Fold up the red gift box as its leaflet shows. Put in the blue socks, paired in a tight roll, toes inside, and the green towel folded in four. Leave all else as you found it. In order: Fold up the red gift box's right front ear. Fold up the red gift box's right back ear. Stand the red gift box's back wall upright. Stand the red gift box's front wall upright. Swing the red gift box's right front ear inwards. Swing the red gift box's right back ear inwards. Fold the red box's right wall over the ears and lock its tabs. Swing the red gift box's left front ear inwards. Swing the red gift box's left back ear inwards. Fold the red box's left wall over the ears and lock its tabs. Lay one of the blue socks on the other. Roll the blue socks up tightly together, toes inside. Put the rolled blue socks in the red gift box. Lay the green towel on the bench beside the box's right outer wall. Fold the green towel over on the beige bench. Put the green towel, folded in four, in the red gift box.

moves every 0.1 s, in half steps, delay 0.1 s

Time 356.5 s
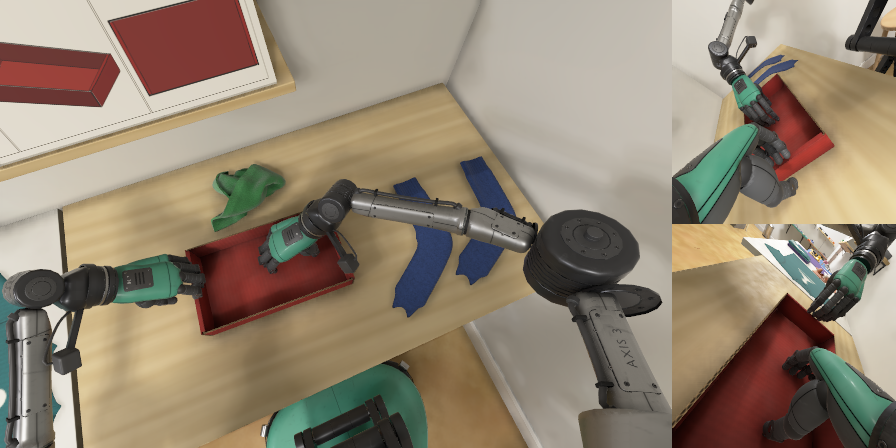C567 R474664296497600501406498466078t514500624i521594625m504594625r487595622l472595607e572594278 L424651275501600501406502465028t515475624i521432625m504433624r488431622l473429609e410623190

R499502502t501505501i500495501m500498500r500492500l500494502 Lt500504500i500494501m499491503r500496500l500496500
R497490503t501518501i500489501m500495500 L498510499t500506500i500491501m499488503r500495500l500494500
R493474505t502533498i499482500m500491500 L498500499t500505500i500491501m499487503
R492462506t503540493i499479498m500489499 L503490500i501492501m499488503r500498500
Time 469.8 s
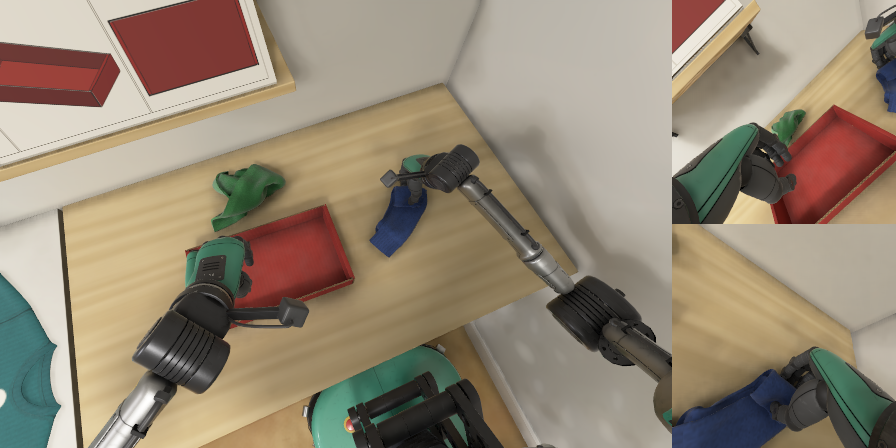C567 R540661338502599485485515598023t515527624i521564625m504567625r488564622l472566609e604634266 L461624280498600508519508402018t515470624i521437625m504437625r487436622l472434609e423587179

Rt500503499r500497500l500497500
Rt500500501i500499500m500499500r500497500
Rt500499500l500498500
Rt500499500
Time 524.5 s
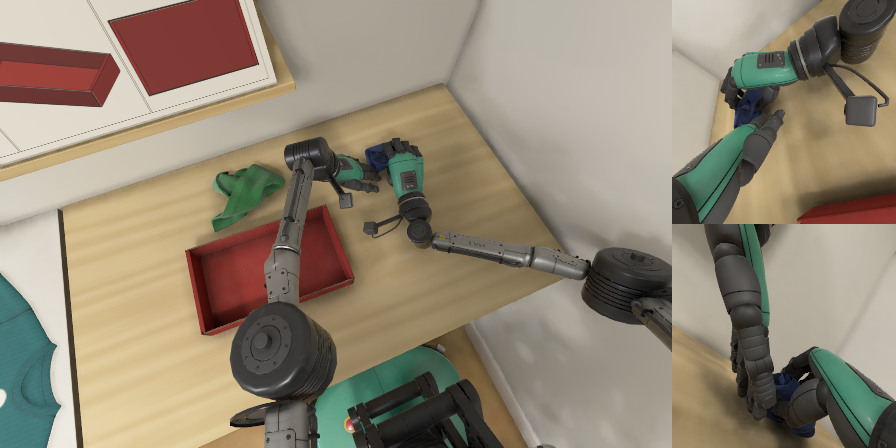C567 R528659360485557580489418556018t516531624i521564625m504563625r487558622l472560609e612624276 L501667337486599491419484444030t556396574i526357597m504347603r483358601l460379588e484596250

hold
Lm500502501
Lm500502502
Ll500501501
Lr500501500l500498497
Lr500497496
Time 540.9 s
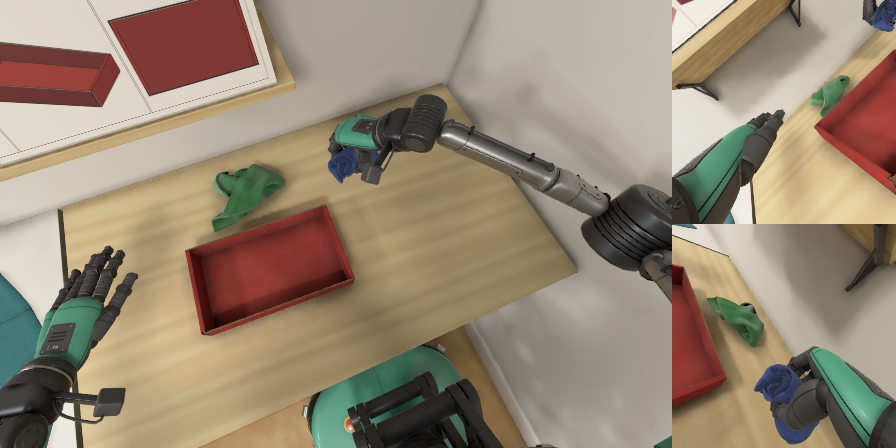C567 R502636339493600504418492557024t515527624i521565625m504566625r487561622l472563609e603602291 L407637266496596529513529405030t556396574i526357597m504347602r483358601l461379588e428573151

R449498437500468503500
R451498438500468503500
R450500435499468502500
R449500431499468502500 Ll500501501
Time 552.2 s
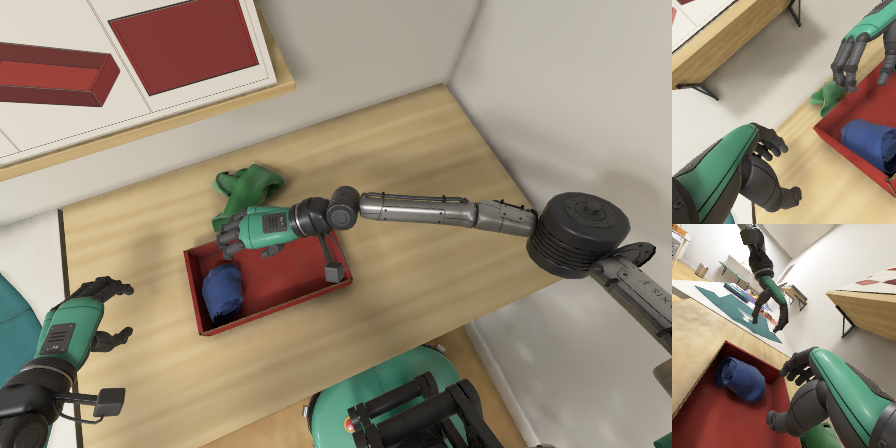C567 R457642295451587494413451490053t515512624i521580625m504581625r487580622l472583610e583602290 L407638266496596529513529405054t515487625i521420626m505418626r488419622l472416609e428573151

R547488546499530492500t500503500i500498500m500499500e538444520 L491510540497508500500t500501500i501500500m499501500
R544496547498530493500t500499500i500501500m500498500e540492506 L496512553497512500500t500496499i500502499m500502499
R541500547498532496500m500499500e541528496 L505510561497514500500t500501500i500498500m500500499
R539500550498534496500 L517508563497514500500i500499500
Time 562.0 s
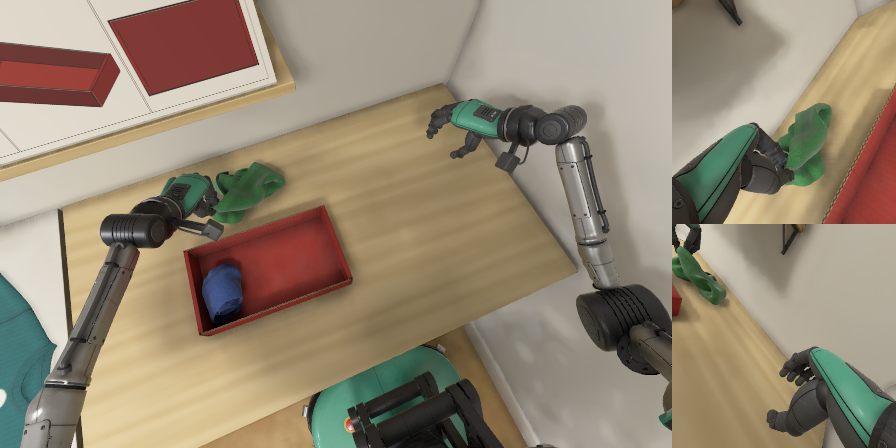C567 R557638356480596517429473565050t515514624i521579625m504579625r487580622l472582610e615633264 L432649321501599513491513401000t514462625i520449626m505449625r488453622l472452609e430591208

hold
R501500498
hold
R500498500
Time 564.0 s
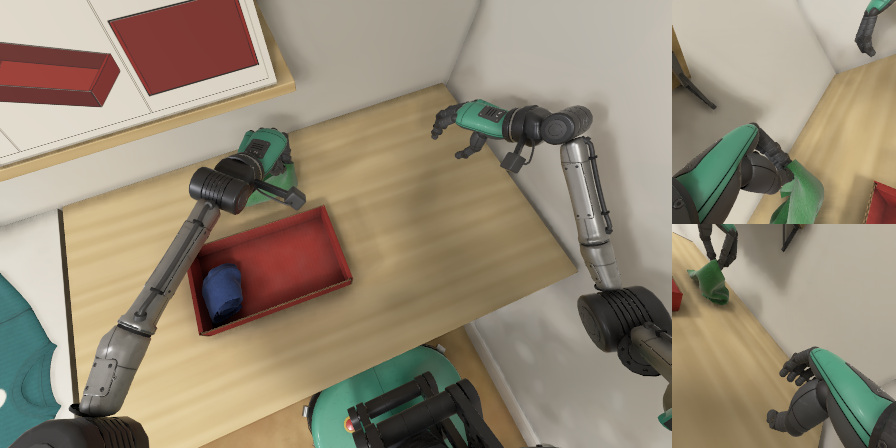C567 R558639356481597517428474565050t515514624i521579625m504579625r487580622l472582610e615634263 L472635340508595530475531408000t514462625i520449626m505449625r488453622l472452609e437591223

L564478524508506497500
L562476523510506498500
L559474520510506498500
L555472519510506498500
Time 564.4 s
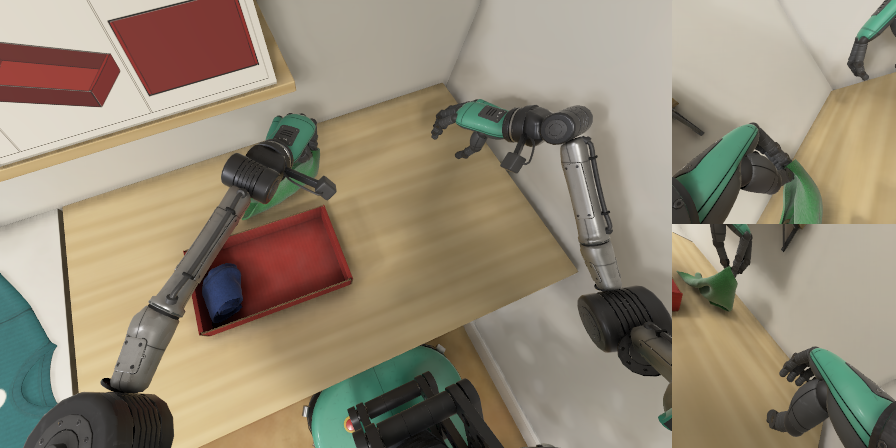C567 R558639356481597517428474565050t515514624i521579625m504579625r487580622l472582610e615633263 L485630346511593536472537412000t514462625i520449626m505449625r488453622l472452609e442591228

L551466515508506497500e515490519
L549462511511506496500
L550454507512504495500
L551448502512502495500
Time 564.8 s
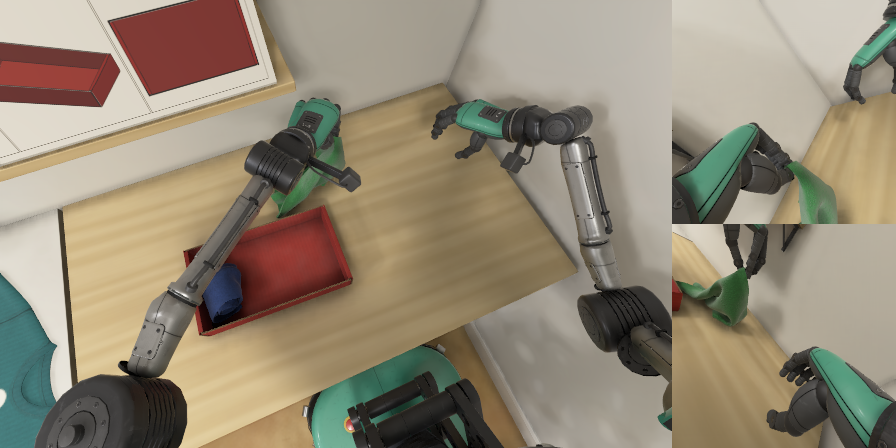C567 R558639356481597517428474565050t515514624i521579625m504579625r487580622l472582610e615634263 L496623349515590541469544416000t514462625i520449626m505449625r488453622l472452609e445590232

L549442498512502495500
L548436494512504495500
L543434490512504495500
L536432486512504495500
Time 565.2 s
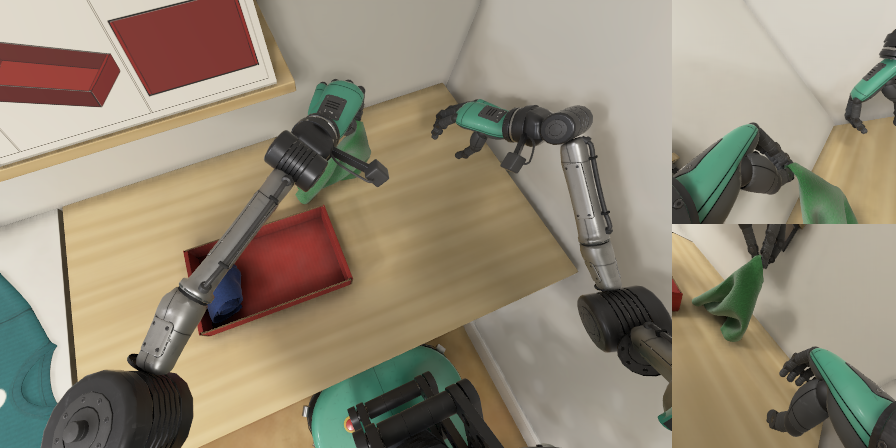C567 R558639356481597517428474565050t515514624i521579625m504579625r487580622l472582610e615634263 L506611349519585548469552420000t514462625i520449626m505449625r488453622l472452609e447590233

L527436484512502495500e493488496
L519436482511502496500
L514436478510502495500
L510436477510502495500
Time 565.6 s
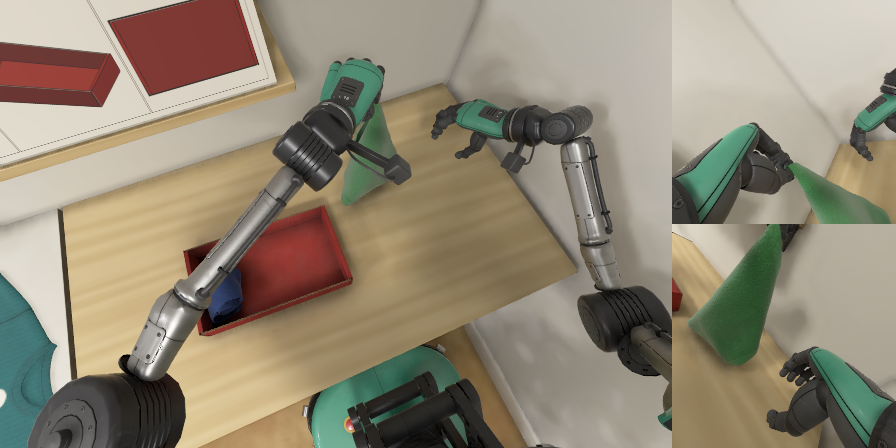C567 R558639356481597517428474565050t515514624i521579625m504579625r487580622l472582610e615634263 L511598346522581555470559425000t514462625i520449626m505449625r488453622l472452609e446588233

L508436475510500495500
L510434474511500496500
L511434472511500496500
L510432474510500495500
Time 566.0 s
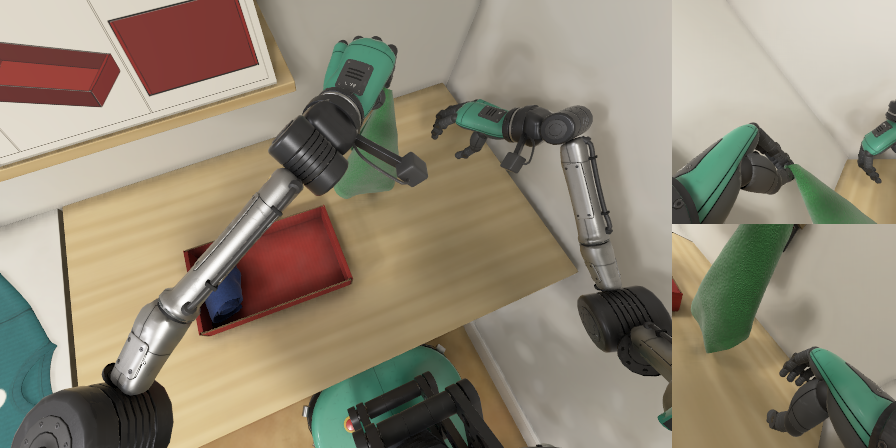C567 R558639356481597517428474565050t515514624i521579625m504579625r487580622l472582610e615634263 L513584341524576561471565430000t514462625i520449626m505449625r488453622l472452609e444586231

L508438475510500495500
L507452480
L506470487504500498500
L502486494
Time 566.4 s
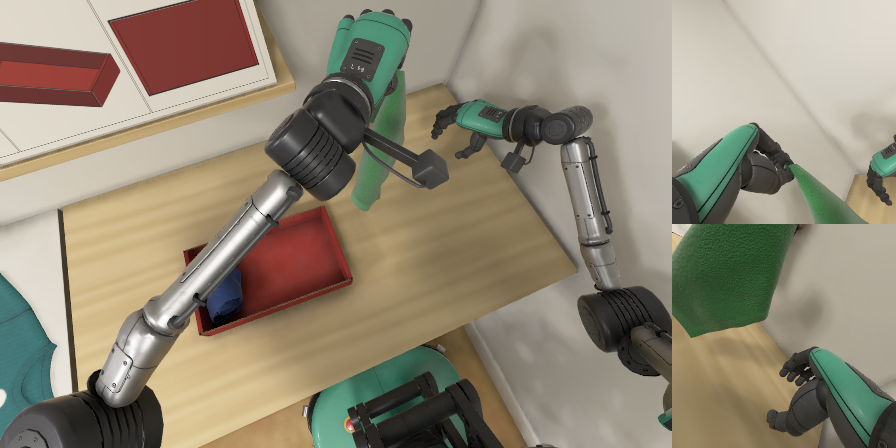C567 R558639356481597517428474565050t515514624i521579625m504579625r487580622l472582610e615634263 L515573336526572565473570434000t514462625i520449626m505449626r488453622l472452609e442585230

L501496498
hold
hold
hold
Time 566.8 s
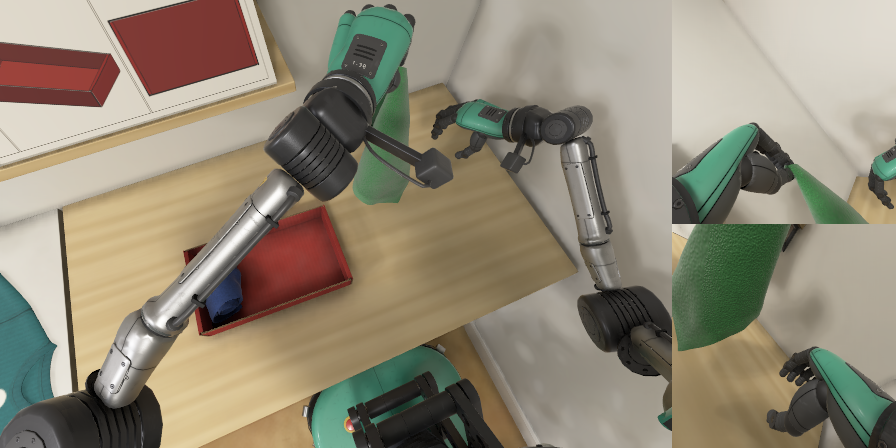C567 R558639356481597517428474565050t515514624i521579625m504579625r487580622l472582610e615634263 L515572336526571565473570434000t514462625i520449626m505449626r488453622l472452609e442584230

hold
hold
hold
hold
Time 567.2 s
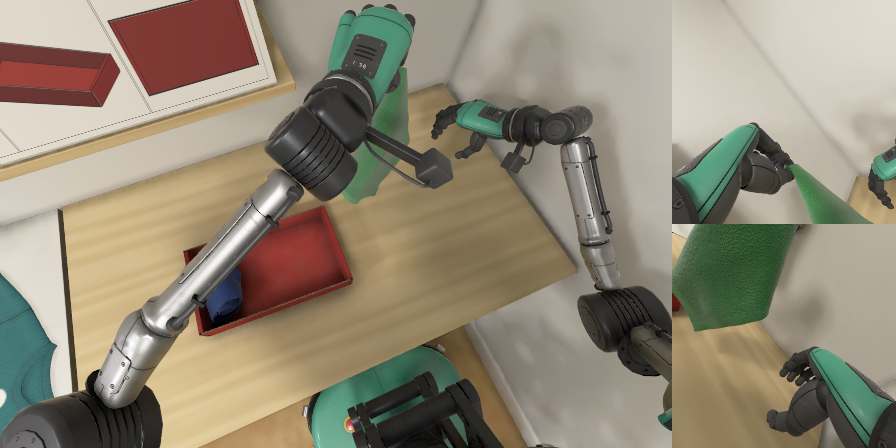C567 R558639356481597517428474565050t515514624i521579625m504579625r487580622l472582610e615634263 L515572336526571565473570434000t514462625i520449626m505449626r488453622l472452609e442584230

hold
hold
hold
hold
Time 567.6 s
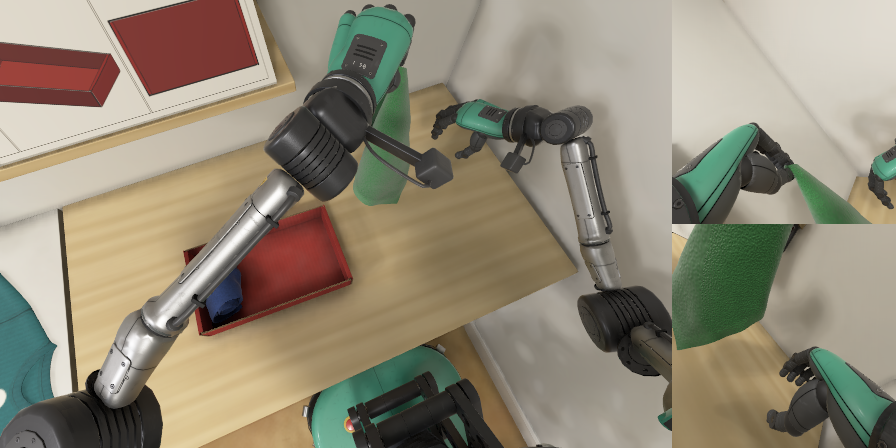C567 R558639356481597517428474565050t515514624i521579625m504579625r487580622l472582610e615634263 L515572336526571565473570434000t514462625i520449626m505449626r488453622l472452609e442584230

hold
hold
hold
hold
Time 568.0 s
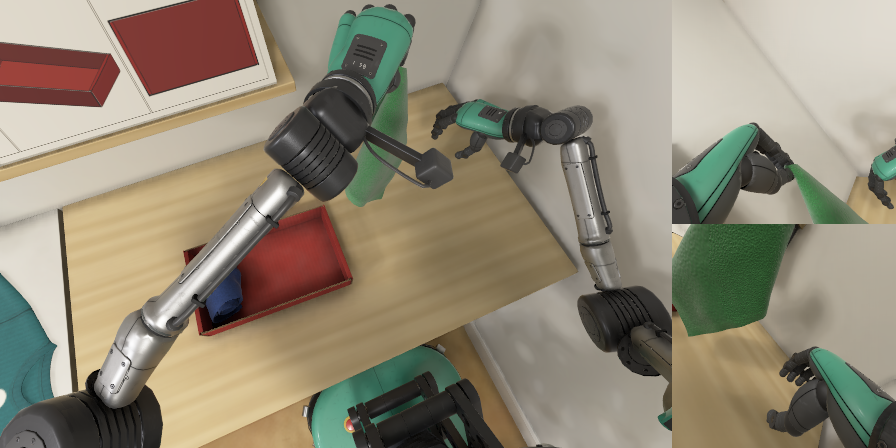C567 R558639356481597517428474565050t515514624i521579625m504579625r487580622l472582610e615634263 L515572336526571565473570434000t514462625i520449626m505449626r488453622l472452609e442584230

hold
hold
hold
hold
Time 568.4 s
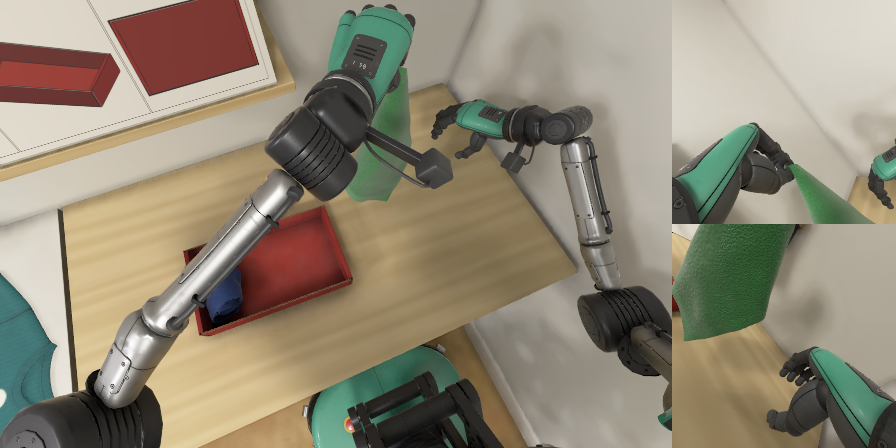C567 R558639356481597517428474565050t515514624i521579625m504579625r487580622l472582610e615634263 L515572336526571565473570434000t514462625i520449626m505449626r488453622l472452609e442584230

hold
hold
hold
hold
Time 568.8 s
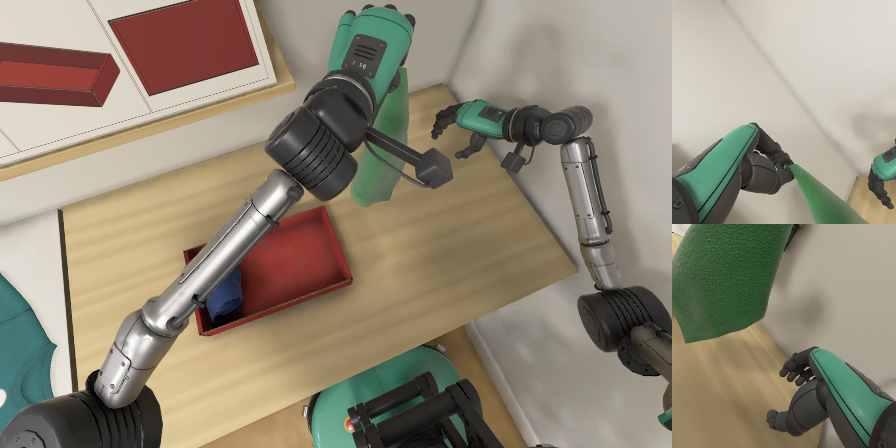C567 R558639356481597517428474565050t515514624i521579625m504579625r487580622l472582610e615634263 L515572336526571565473570434000t514462625i520449626m505449626r488453622l472452609e442584230

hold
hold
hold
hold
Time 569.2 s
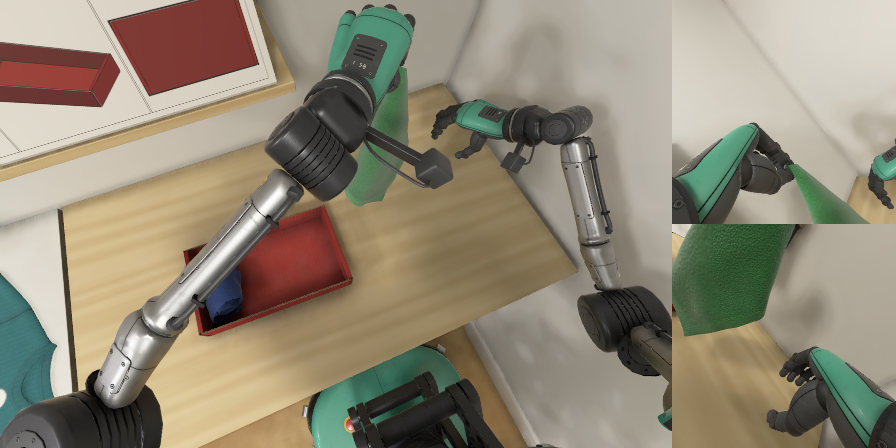C567 R558639356481597517428474565050t515514624i521579625m504579625r487580622l472582610e615634263 L515572336526571565473570434000t514462625i520449626m505449626r488453622l472452609e442584230

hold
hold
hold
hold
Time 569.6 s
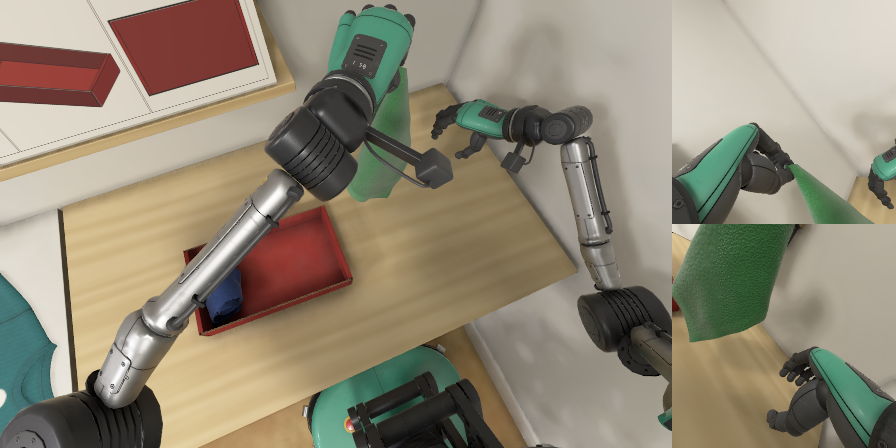C567 R558639356481597517428474565050t515514624i521579625m504579625r487580622l472582610e615634263 L515572336526571565473570434000t514462625i520449626m505449626r488453622l472452609e442584230

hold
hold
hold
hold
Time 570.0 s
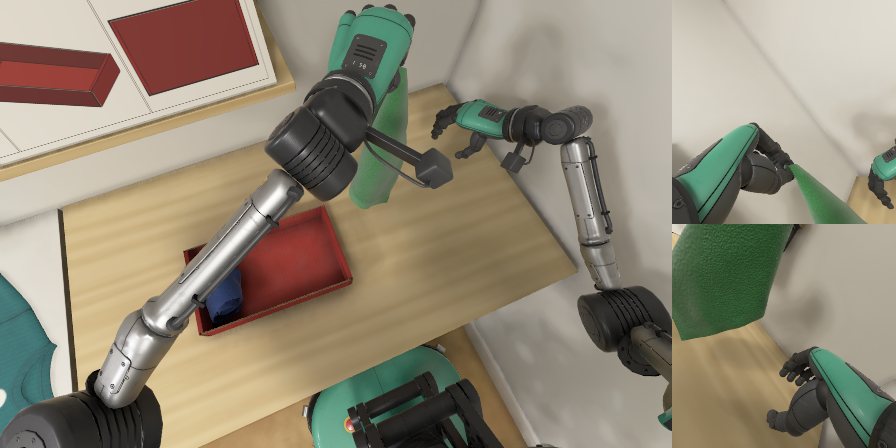C567 R558639356481597517428474565050t515514624i521579625m504579625r487580622l472582610e615634263 L515572336526571565473570434000t514462625i520449626m505449626r488453622l472452609e442584230

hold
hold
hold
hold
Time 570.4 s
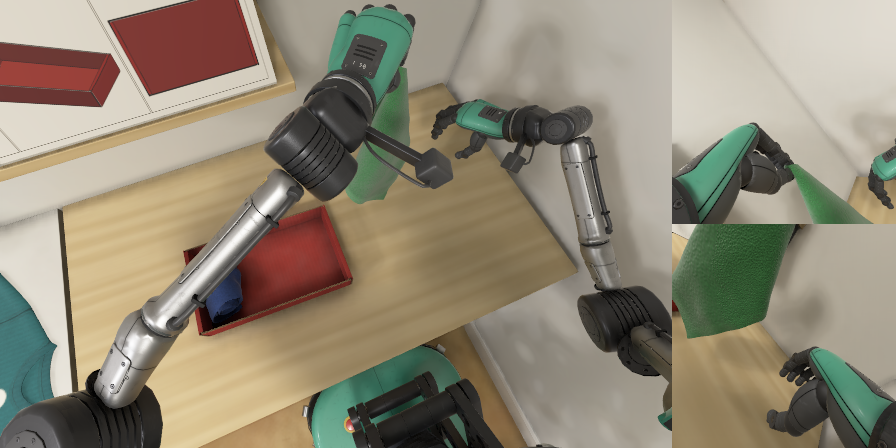C567 R558639356481597517428474565050t515514624i521579625m504579625r487580622l472582610e615634263 L515572336526571565473570434000t514462625i520449626m505449626r488453622l472452609e442584230

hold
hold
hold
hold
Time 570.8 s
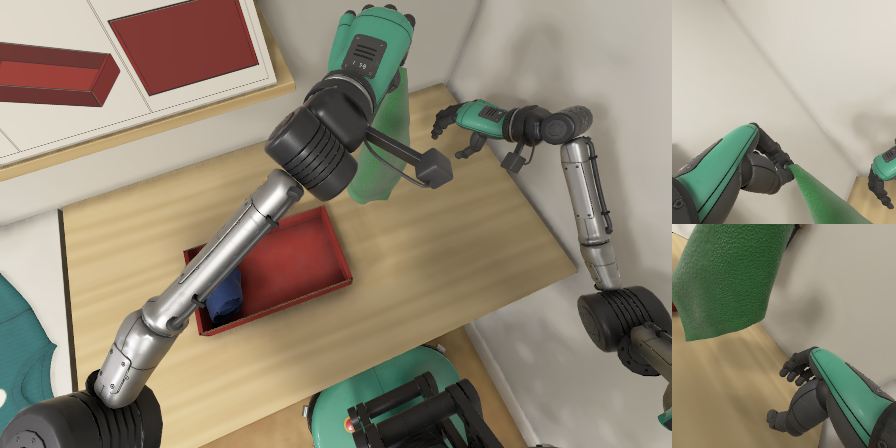C567 R558639356481597517428474565050t515514624i521579625m504579625r487580622l472582610e615634263 L515572336526571565473570434000t514462625i520449626m505449626r488453622l472452609e442584230

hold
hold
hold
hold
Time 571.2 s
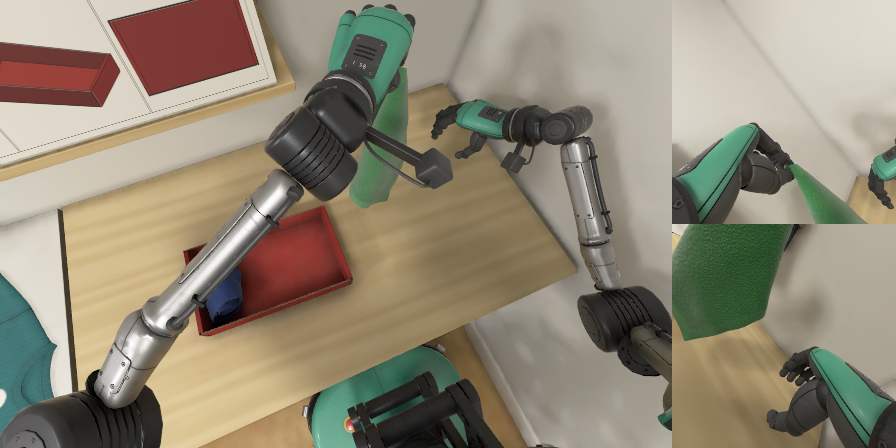C567 R558639356481597517428474565050t515514624i521579625m504579625r487580622l472582610e615634263 L515572336526571565473570434000t514462625i520449626m505449626r488453622l472452609e442584230

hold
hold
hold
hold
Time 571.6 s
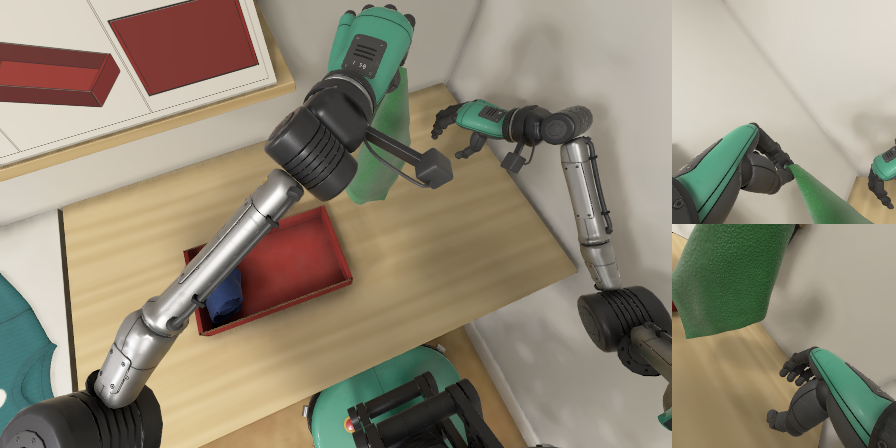C567 R558639356481597517428474565050t515514624i521579625m504579625r487580622l472582610e615634263 L515572336526571565473570434000t514462625i520449626m505449626r488453622l472452609e442584230

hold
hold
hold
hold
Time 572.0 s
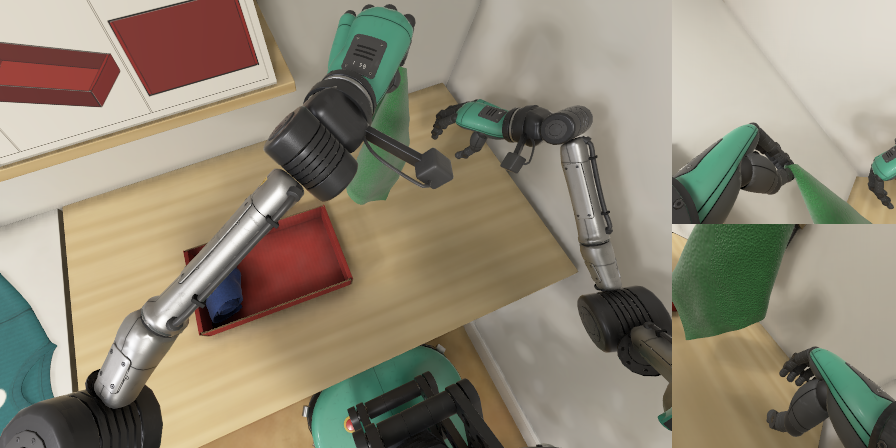C567 R558639356481597517428474565050t515514624i521579625m504579625r487580622l472582610e615634263 L515572336526571565473570434000t514462625i520449626m505449626r488453622l472452609e442584230

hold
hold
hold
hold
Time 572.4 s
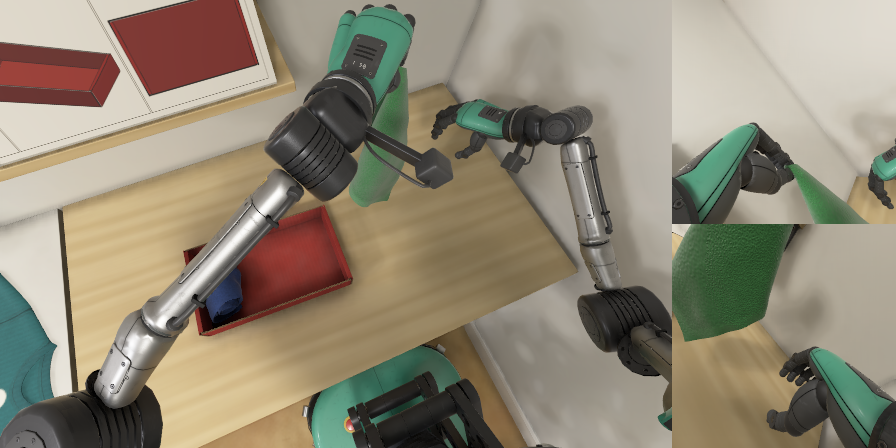C567 R558639356481597517428474565050t515514624i521579625m504579625r487580622l472582610e615634263 L515572336526571565473570434000t514462625i520449626m505449626r488453622l472452609e442584230

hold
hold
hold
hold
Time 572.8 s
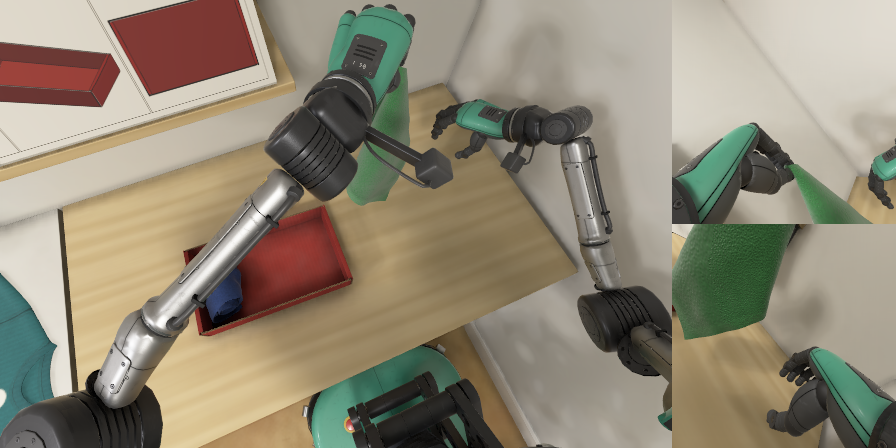C567 R558639356481597517428474565050t515514624i521579625m504579625r487580622l472582610e615634263 L515572336526571565473570434000t514462625i520449626m505449626r488453622l472452609e442584230

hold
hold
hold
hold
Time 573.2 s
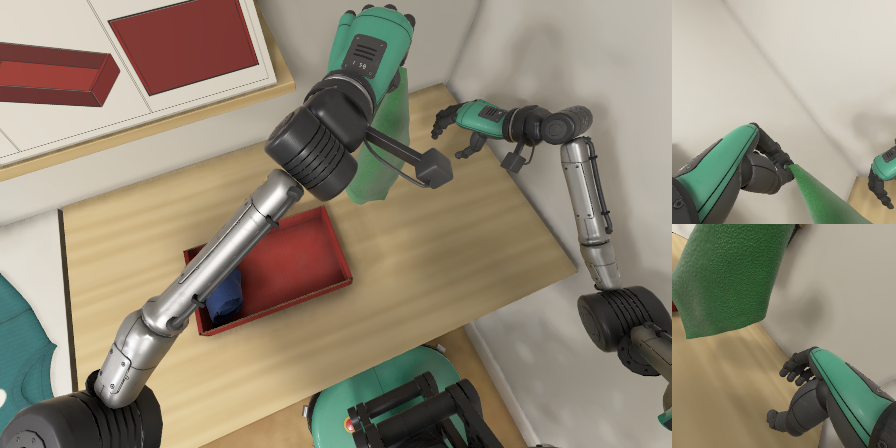C567 R558639356481597517428474565050t515514624i521579625m504579625r487580622l472582610e615634263 L515572336526571565473570434000t514462625i520449626m505449626r488453622l472452609e442584230

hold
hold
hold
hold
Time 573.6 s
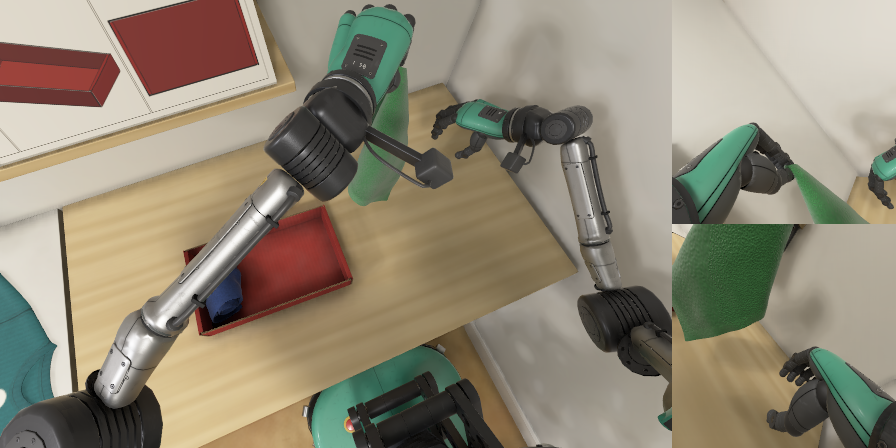C567 R558639356481597517428474565050t515514624i521579625m504579625r487580622l472582610e615634263 L515572336526571565473570434000t514462625i520449626m505449626r488453622l472452609e442584230

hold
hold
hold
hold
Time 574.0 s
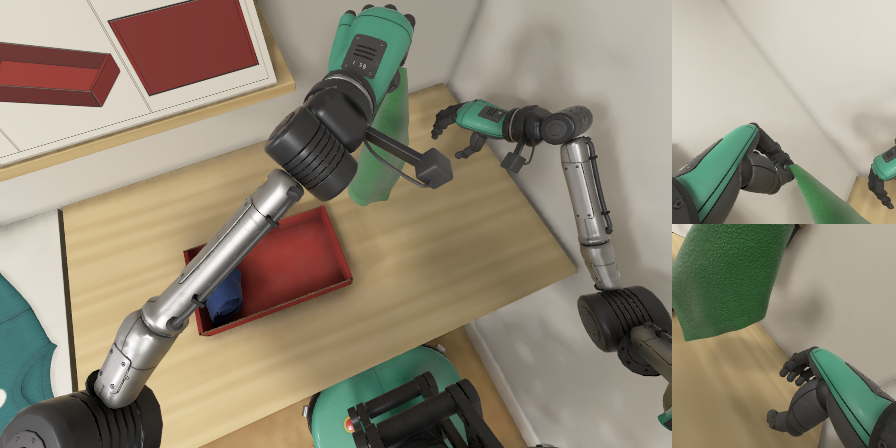C567 R558639356481597517428474565050t515514624i521579625m504579625r487580622l472582610e615634263 L515572336526571565473570434000t514462625i520449626m505449626r488453622l472452609e442584230

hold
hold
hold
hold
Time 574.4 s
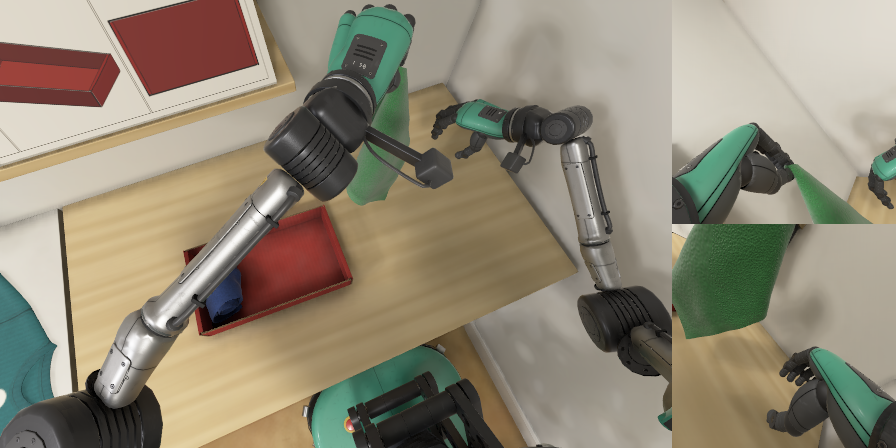C567 R558639356481597517428474565050t515514624i521579625m504579625r487580622l472582610e615634263 L515572336526571565473570434000t514462625i520449626m505449626r488453622l472452609e442584230

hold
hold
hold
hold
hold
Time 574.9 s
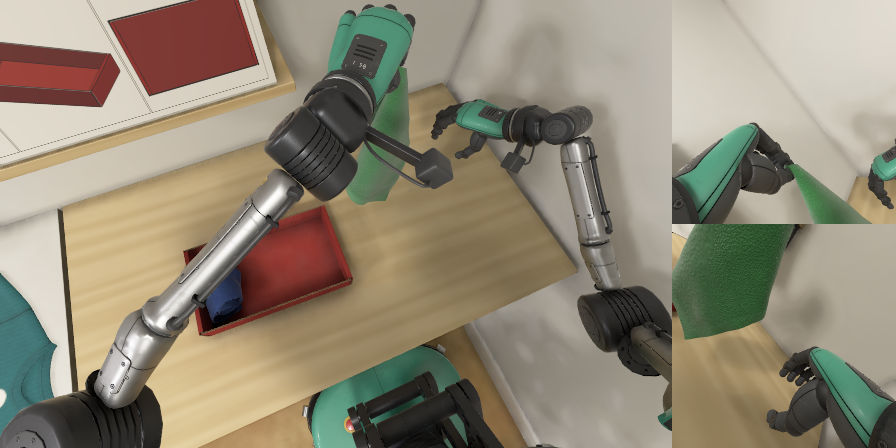C567 R558639356481597517428474565050t515514624i521579625m504579625r487580622l472582610e615634263 L515572336526571565473570434000t514462625i520449626m505449626r488453622l472452609e442584230

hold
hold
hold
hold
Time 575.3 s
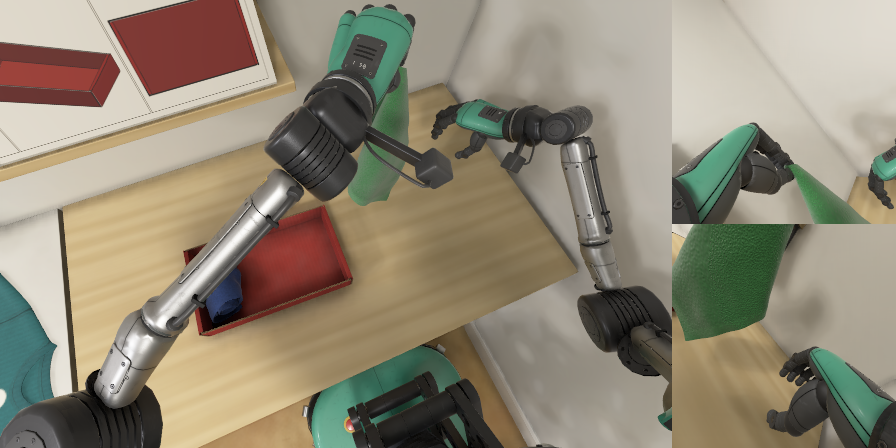C567 R558639356481597517428474565050t515514624i521579625m504579625r487580622l472582610e615634263 L515572336526571565473570434000t514462625i520449626m505449626r488453622l472452609e442584230

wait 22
R503492500502502501500 L502500501
R506484500503504503500 L500502506
R508474499503506503500 L502504513e505492507
R510468498503506503500 L504506517
R511464499505506504500 L504508522
